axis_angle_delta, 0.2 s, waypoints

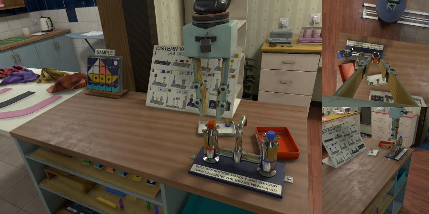R 744 -146 1061, 0 0 -100, 0 100 0, 36. Camera 141 -331 1399, 77 45 -46, 46 -88 -10

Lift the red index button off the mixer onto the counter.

position: 0.0 0.1 -2.2; rotation: -0.13 -0.99 0.01 0.1
